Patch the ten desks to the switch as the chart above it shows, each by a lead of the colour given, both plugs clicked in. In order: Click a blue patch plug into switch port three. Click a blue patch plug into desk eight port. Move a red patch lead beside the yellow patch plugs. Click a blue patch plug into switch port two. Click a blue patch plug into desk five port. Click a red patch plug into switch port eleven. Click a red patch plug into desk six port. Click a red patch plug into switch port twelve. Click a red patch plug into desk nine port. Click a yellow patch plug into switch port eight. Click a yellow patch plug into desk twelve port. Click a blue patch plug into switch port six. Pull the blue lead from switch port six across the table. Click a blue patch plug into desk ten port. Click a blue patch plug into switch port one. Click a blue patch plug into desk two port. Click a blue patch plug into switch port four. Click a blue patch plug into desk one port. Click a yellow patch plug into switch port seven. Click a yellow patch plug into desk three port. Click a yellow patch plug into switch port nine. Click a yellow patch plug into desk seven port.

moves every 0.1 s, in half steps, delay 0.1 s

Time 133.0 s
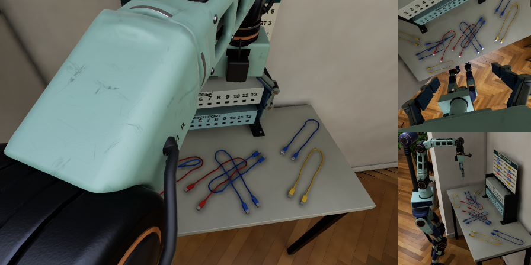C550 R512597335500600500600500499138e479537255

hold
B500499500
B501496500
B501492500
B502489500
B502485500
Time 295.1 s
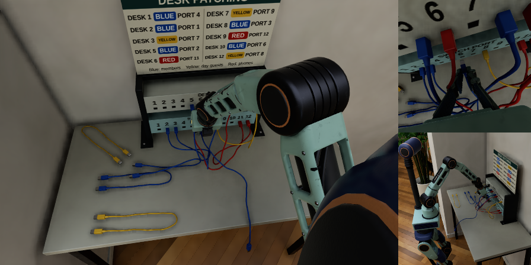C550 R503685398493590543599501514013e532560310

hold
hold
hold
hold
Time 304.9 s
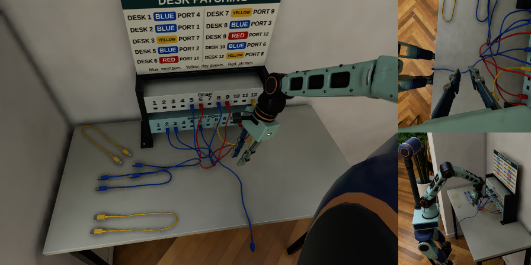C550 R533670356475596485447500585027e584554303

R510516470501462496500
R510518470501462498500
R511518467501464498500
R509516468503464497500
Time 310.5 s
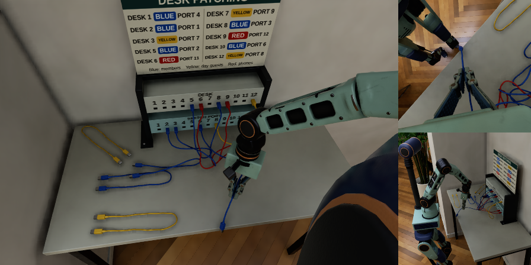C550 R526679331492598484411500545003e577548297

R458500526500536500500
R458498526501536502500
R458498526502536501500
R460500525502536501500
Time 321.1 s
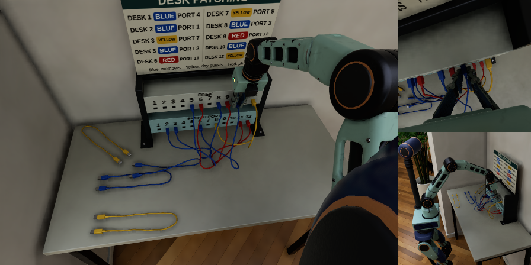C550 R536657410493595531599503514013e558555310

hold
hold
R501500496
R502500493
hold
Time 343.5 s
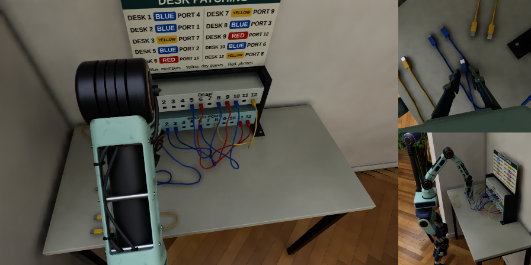C550 R443704359470595506522500597027e470560311

R500510500
R499510498500502500473
hold
hold
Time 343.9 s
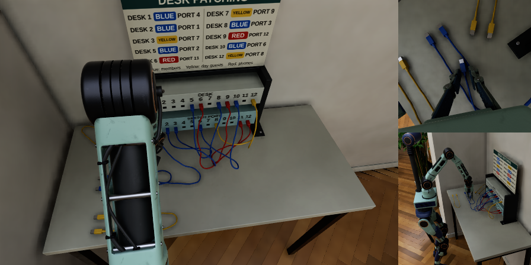C550 R443705359470595508523499597016e471561312

hold
hold
hold
hold
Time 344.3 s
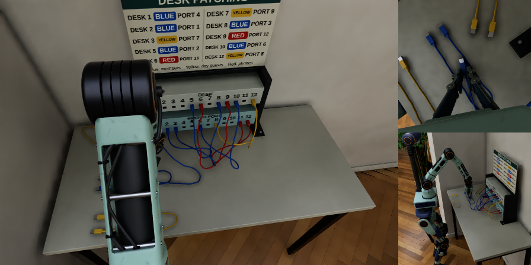C550 R443705359470595507523500597013e471561312

hold
R499504502500500500510
R499504502500500500508
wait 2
R494504500
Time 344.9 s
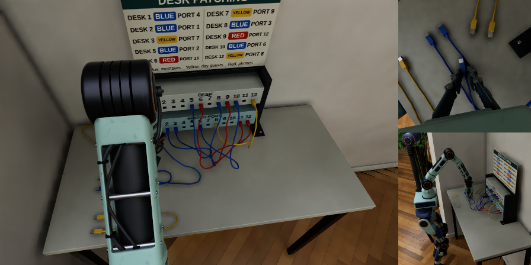C550 R443705359470595507523500597020e470561312

R487502500
R484504501500500500490
R490506501500500500479
hold
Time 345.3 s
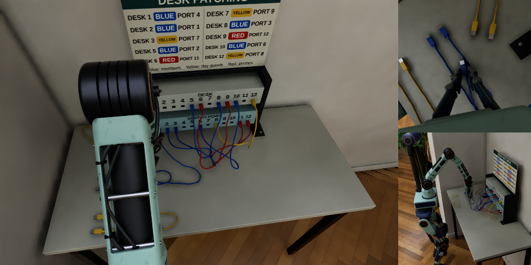C550 R441705359470595507523500597015e469561312

hold
R499482502
R501458504501504502500
R508440506501516502500e487464458
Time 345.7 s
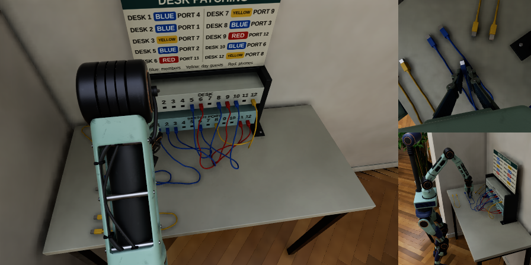C550 R441704359470595507523500597013e469561311

R514436510500526500500e481462451
R518438518499532498500
R523444520499534498500
R526446523500534500500
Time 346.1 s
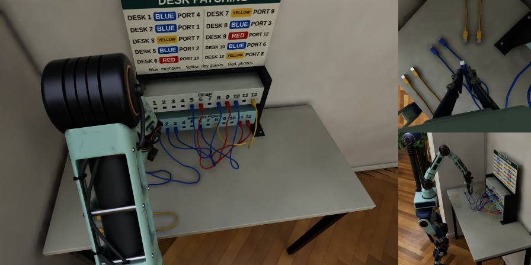C550 R444689362472595513543500590013e466551299

R527448525500536500500
R530454529500534500500
R532454530500534500500
R532454530500534500500
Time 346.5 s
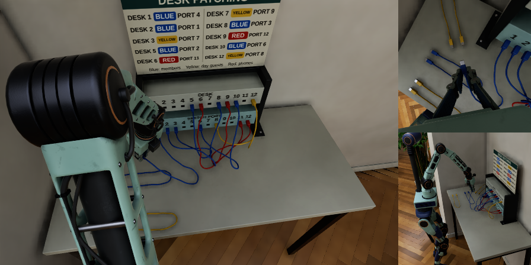C550 R450679367476595520563500578013e465548293

R532454530500536500500
R530454530500536500500
R531454532499534498500
R532454530499534498500
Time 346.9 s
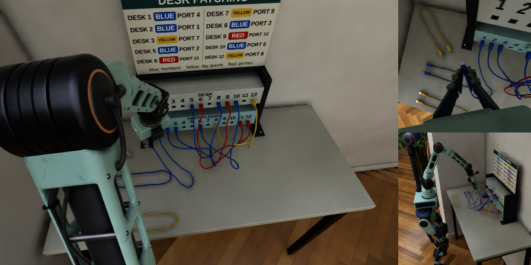C550 R458667375483595526583500555013e463546288

R533454532500534500500
R531456534500534500500
R530458537500534500500
R524466539500532500500e478510511
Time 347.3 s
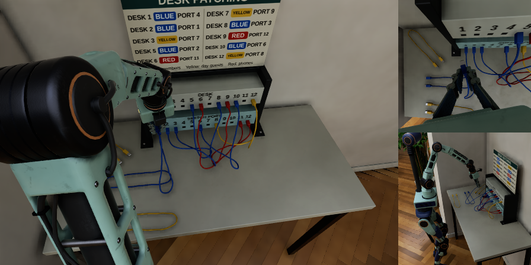C550 R465657382490595529595500531013e461546287

R521476542500528500500
R510490541500518500500
R505502538500508500500
R502508527502504499500
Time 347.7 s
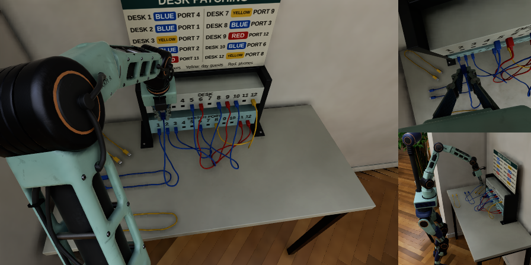C550 R468653390495595529599500515013e458548291

R501508516
R499504509
R500502506
hold
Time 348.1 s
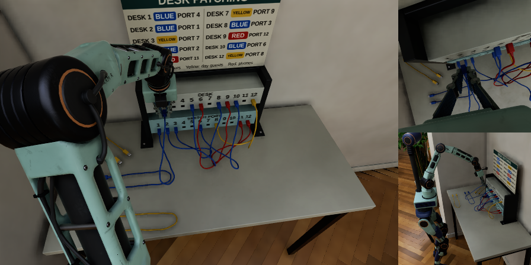C550 R468654395496595530599500513013e457551295

R500502500
hold
hold
hold
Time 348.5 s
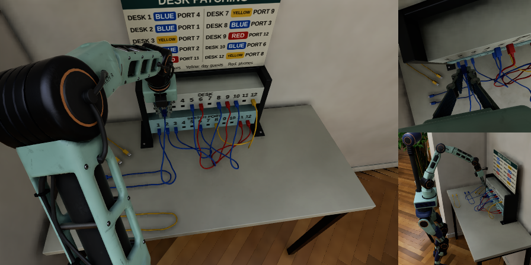C550 R469655395496595530599500513013e457551295

hold
hold
R499502502502500499500
R499504504504500501500
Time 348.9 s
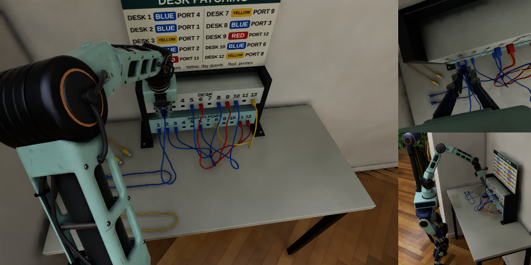C550 R469655395496595531599500513013e457551295

R499506504
R500506508
R501508510
R500508508
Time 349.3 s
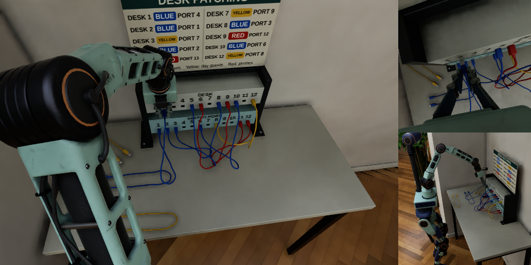C550 R468656396496595532599500513013e457551296

R500504506
R498500507
R499500509
R498500507
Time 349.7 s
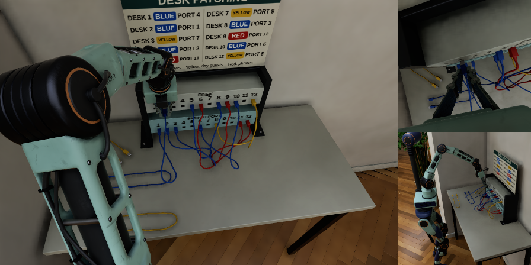C550 R468657398496595532599500513013e457553298

R497498505
hold
hold
R497500509
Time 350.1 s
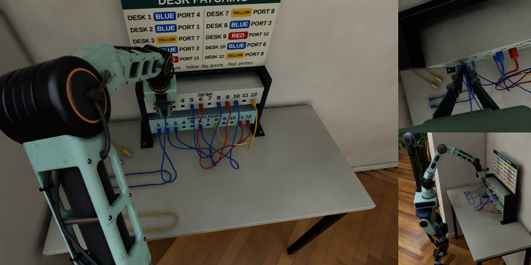C550 R468657398496595531599500513013e456553298

R496500514
R495500518
R496502520
R496502526
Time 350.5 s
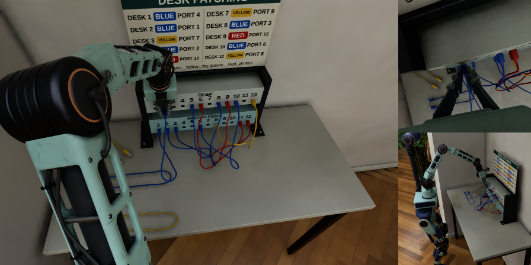C550 R468657400496595531599500513013e456554300

R495502531
R495502525
R494502523
R496502514
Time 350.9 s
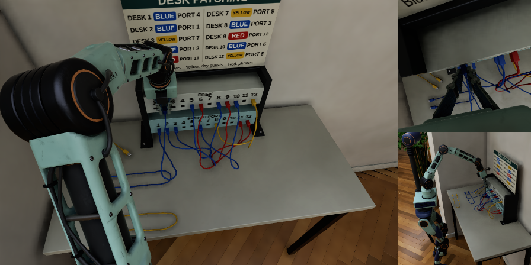C550 R468657401496595530599500513013e456555301

R497502505
R498502501
R499502498
hold
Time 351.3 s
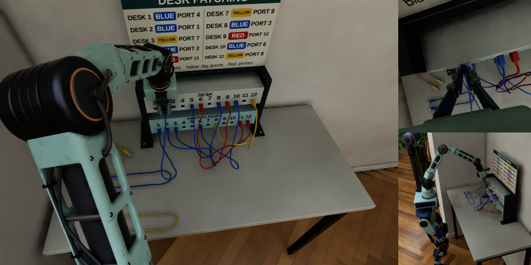C550 R468657401496595532599500513013e456554300

R499500498
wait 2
R499500496
R498500494
hold
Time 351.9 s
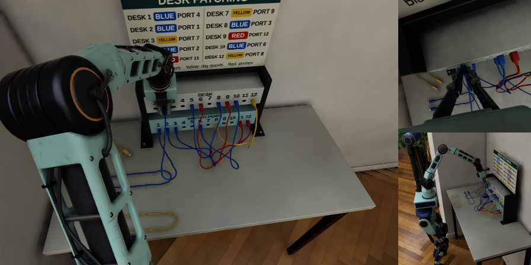C550 R468657400496594533599500513013e456553299

hold
R498500501
R498500507
R496500514
R496500520
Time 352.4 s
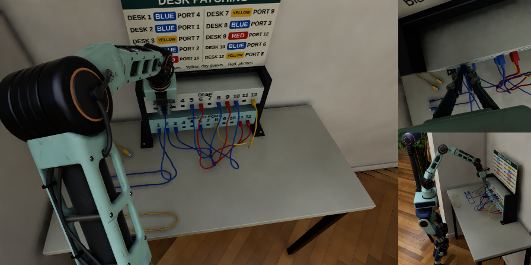C550 R468657401496595532599500513013e456554300

R496502520
hold
hold
R497502509
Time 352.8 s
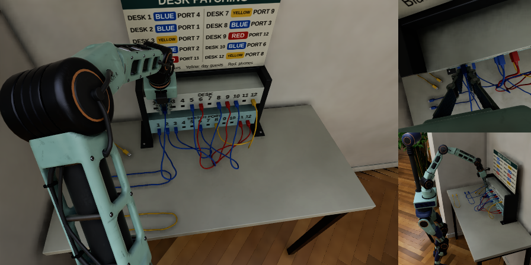C550 R468657401496595530599500513013e456555301

R498502501504500501511
R498502501
hold
hold
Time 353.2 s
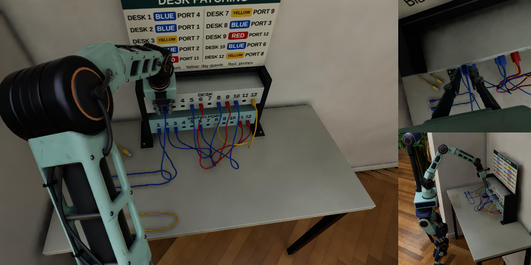C550 R468657401496595532599500513024e456554300

R501496498
R498476499500498500500
R492458494502492499500
R478464477502480499500e505478467
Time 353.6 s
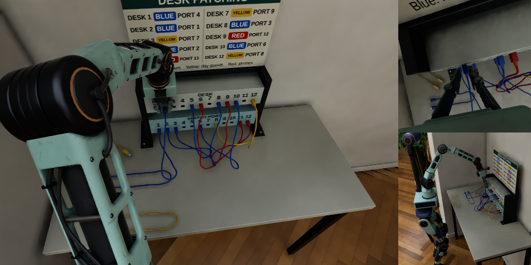C550 R467654401495595532599500515024e457553299

R465480461504470501503
R455502457504464501503
R454518460504464501500
R453530464503464503500
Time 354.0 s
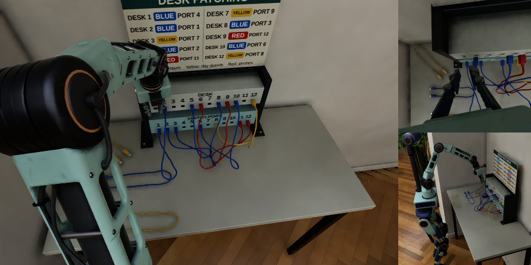C550 R459651392487593533593499537027e459548291

R454534466503462503500
R458534467503462503500
R456534467503464503500
R454534466503464503500
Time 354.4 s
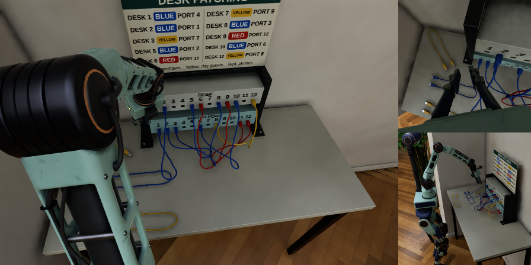C550 R448659384475592530576500564027e464546289

R455534468503462503500
R455534468503462503500
R456534467503462503500
R455534468502462506500
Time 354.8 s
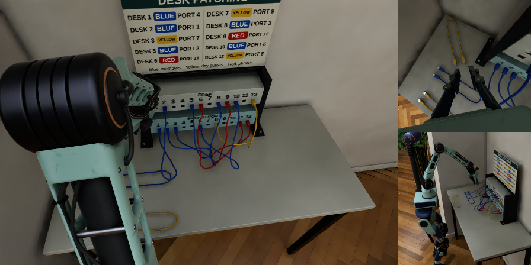C550 R439666378466591525558499581027e466547291

R455534468502462506500
R455534470502464506500e497516526
R453534469502462506500
R453536469501462504500
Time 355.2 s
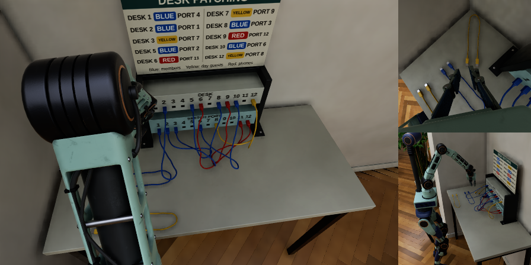C550 R428675369456589513529500596027e466550298

R456536472501464504500
R458536471500464506500
R458540471500462506500
R461542476501464504500
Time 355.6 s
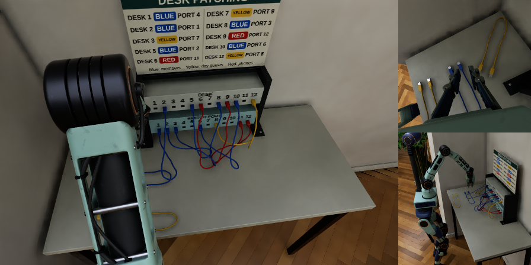C550 R418683363450587500501500600027e466556306

R466544479499470504500
R479544487499480502500
R489540493501490502500
R495522497501496502500
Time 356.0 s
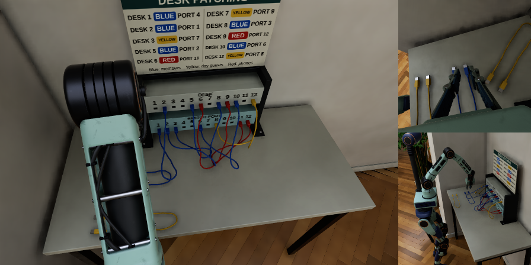C550 R413691360450586492484500599027e465562312

R499506498
hold
hold
R501522502500504500500
R499544502500508500500
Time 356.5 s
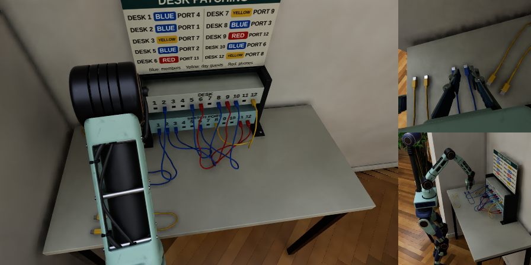C550 R413694360449586492484500599027e465565315

R499550502500506500500
R501544502500504500500e496524520
R500530500
R500520500502502499500
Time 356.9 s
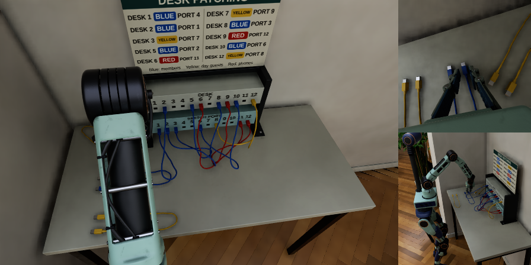C550 R413703360449586493488500599027e465569319

R500510500
R500506500499500498497
R500506500499500498500
R500506500502500499473
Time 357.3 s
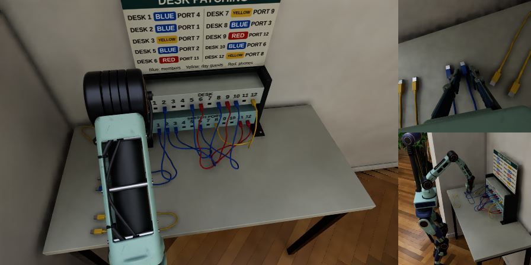C550 R413705360449586494488500599027e465571320

hold
R502506506
hold
hold
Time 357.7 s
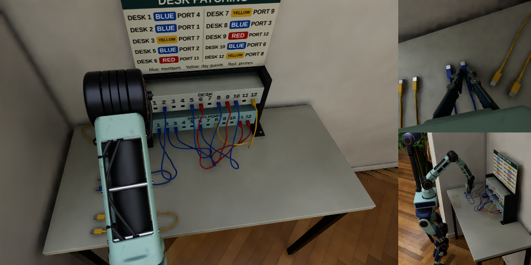C550 R413705360449586494488500599013e465571320

hold
hold
hold
R503480503500502500500
R507454502500506500500
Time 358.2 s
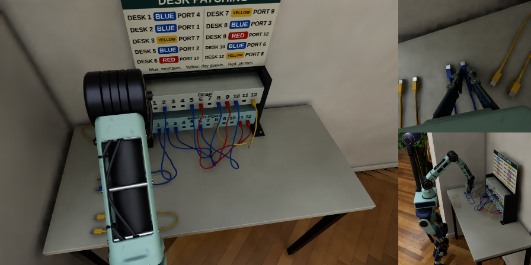C550 R413705360449586494488500599013e465571320

R516428499500518500500
R529418498500528500500
R539420498500532500500
R547424498498534501500
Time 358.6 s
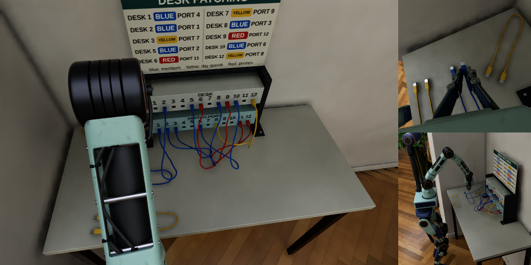C550 R419687360449586505508499600013e469556306

R554430498498534501500
R558434499498534501500
R561436500498534501500
R559436501499536498500
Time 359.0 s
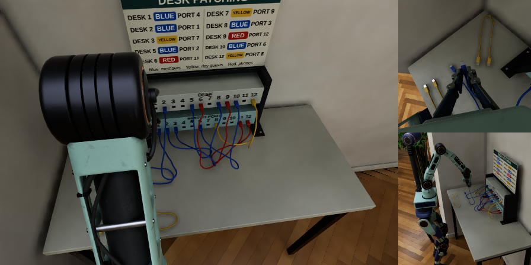C550 R430673360450585516531500595013e472547294

R561436500499536498500
R561438502500534500500
R563442508498534501500
R567446513498536501500
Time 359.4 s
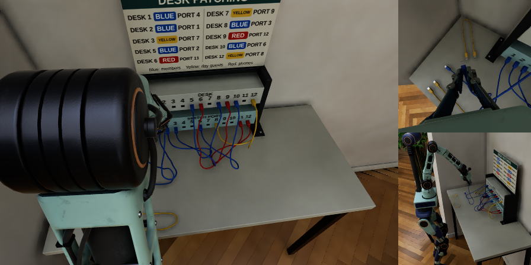C550 R445658361458585530559500581013e476539274

R569452519500536500500
R571460526499536498500
R571470535499536498500
R571482541500534500500
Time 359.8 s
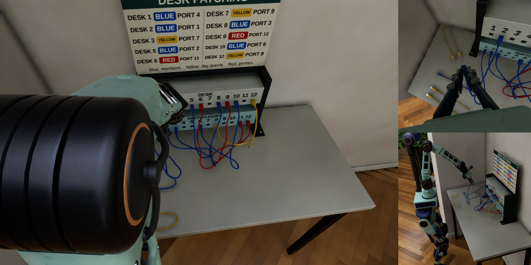C550 R459649365467586539576500564013e477537267

R569496548500534500500
R567508555502536499500
R562520558502536499500
R559528555500536500500
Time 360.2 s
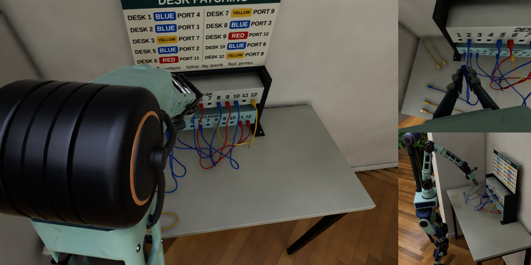C550 R474649376478586547591500542013e478538271

R549546552500536500500e485520559
R535564546501534498500e483524566
R520582538501524498500
R511592530502514499500
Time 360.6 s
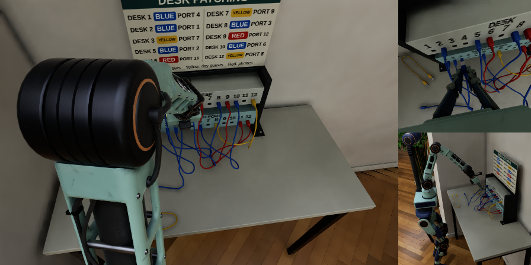C550 R483661387491586550598500518013e476543284

R508592525
R505584524
R504564520
R501544516
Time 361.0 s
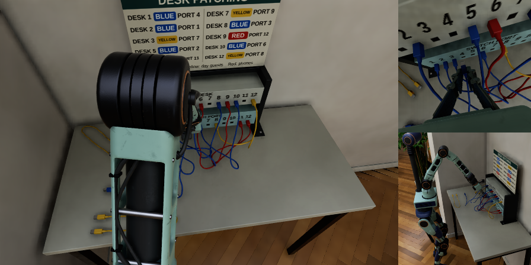C550 R486682393493586551599500513013e486553302

R500524513
R499512511
R497504511
R498502507
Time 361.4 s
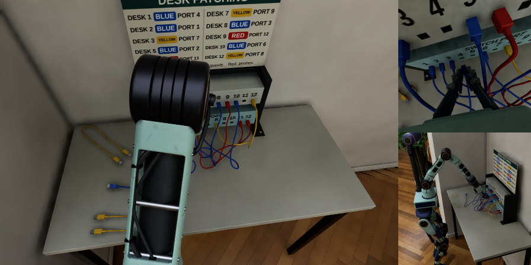C550 R486685396493586551599500514013e489556306

hold
hold
R500500500
hold
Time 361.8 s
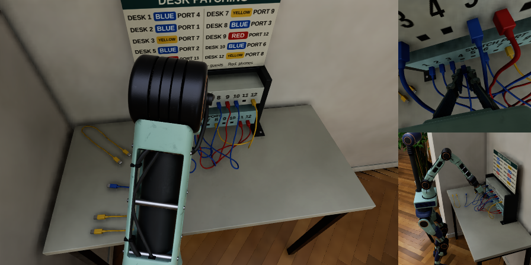C550 R485685396493586551599500514013e488556306

hold
R499502502
R497502505
R498504507
R500504508
R500504508
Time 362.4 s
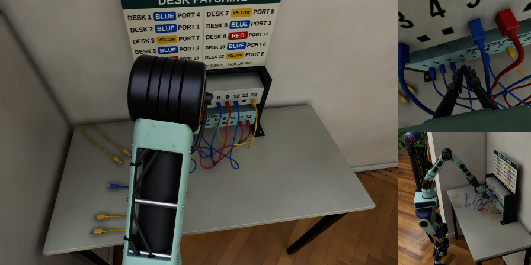C550 R485686397493586551599500514013e488557307

R500504508
R500504508
R499502509
R499500509
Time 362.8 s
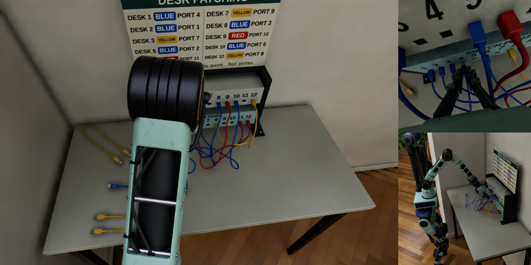C550 R485687399493586551599500514013e487558308

R499498509
R498498507
hold
hold
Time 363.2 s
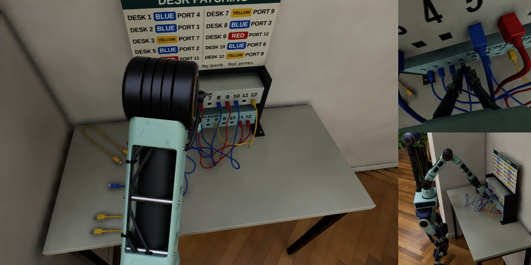C550 R485687400493586551599500514013e485558309

hold
R497500509
R496500516
R496500520
